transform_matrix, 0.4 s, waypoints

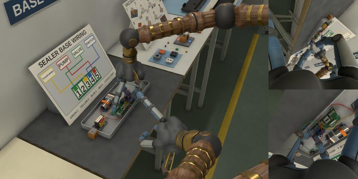R 795 -71 54, 0 3 -100, 100 2 0, 2, tips 0 -11 179, 142 0 159, 0 11 179, -146 0 157. L 593 137 112, 77 -35 -53, 41 91 0, 28, tips 0 24 163, 146 0 157, 0 -23 162, -146 0 158. Base. Camera 321 750 873, 37 -67 -64, -88 -48 -1
right matrix: -0.016 1.000 -0.003 0.795 1.000 0.016 0.025 -0.071 0.025 -0.003 -1.000 0.054; gripper: 0.002; thumb: 0.000 -0.011 0.179; index: 0.142 0.000 0.159; middle: 0.000 0.011 0.179; ring: -0.146 0.000 0.157
left matrix: -0.484 0.408 0.774 0.593 0.214 0.913 -0.347 0.137 -0.849 -0.002 -0.529 0.112; gripper: 0.028; thumb: 0.000 0.024 0.163; index: 0.146 0.000 0.157; middle: 0.000 -0.023 0.162; ring: -0.146 0.000 0.158
base: 0.000 0.000 0.000

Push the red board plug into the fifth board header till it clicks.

right matrix: -0.017 1.000 -0.006 0.796 1.000 0.017 0.025 -0.073 0.025 -0.005 -1.000 0.047; gripper: 0.000; thumb: 0.000 0.009 0.166; index: 0.143 0.000 0.158; middle: 0.000 -0.019 0.158; ring: -0.147 0.000 0.156
left matrix: -0.483 0.407 0.775 0.593 0.214 0.913 -0.346 0.137 -0.849 -0.001 -0.529 0.112; thumb: 0.000 0.024 0.162; index: 0.146 0.000 0.158; middle: 0.000 -0.024 0.162
